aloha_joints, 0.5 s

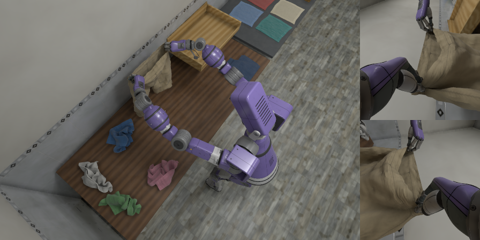R joints 102 18 -33 40 76 -46 -78, 793 -163 492, 82 1 -57, 29 85 43, 0, tips 16 40 125, 23 52 126, 4 49 125, -13 49 122. L joints 101 17 -30 39 74 -47 -79, 793 161 491, 82 -1 -58, -29 85 -43, 0, tips 15 -42 125, 22 -53 126, 3 -49 126, -12 -50 123. Torso joints 494. Base. Camera 133 588 1583, 24 -33 -91, -79 -61 2
[1.769, 0.290, -0.525, 0.687, 1.283, -0.818, -1.371, 0.00, 0.015, -0.042, 0.125, 0.022, -0.053, 0.126, 0.003, -0.049, 0.126, -0.012, -0.050, 0.123, 1.776, 0.307, -0.572, 0.692, 1.323, -0.800, -1.367, 0.00, 0.016, 0.040, 0.125, 0.023, 0.052, 0.126, 0.004, 0.049, 0.125, -0.013, 0.049, 0.122, 0.494, 0.000, 0.000, 0.000]

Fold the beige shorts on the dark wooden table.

[1.763, 0.298, -0.523, 0.696, 1.277, -0.810, -1.362, 0.00, 0.019, -0.078, 0.108, 0.019, -0.029, 0.115, 0.005, -0.039, 0.121, -0.012, -0.043, 0.120, 1.770, 0.314, -0.571, 0.699, 1.318, -0.793, -1.359, 0.00, 0.019, 0.074, 0.108, 0.018, 0.030, 0.116, 0.004, 0.042, 0.120, -0.012, 0.044, 0.119, 0.494, 0.000, 0.000, 0.000]
